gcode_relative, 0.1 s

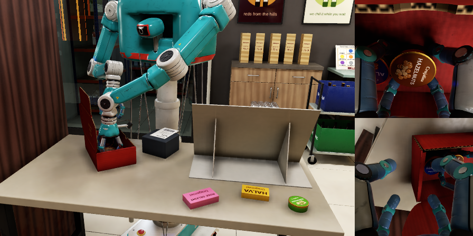R 266 -126 126, 27 11 -96, 93 23 29, 64, tips 0 -39 123, 39 0 123, 0 39 123, -39 0 123. L 384 -35 19, 3 -6 -100, -24 97 -6, 55, tips 0 34 123, 35 0 123, 0 -35 124, -33 0 123. Base. Camera 1193 794 535, -81 -50 -31, -53 85 1

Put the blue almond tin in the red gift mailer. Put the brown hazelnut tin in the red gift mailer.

T1 G91 G1 X0.0 Y0.0 Z0.0 A0.0 B0.0 C0.0 S63.8
T2 G91 G1 X0.0 Y0.0 Z0.0 A0.0 B0.0 C0.0 S64.4
T2 M100 (thumb) 0.0 2.9 0.0
T2 M100 (index) 1.7 0.0 0.0
T2 M100 (middle) 0.0 -3.5 0.1
T2 M100 (ring) -3.6 0.0 0.0
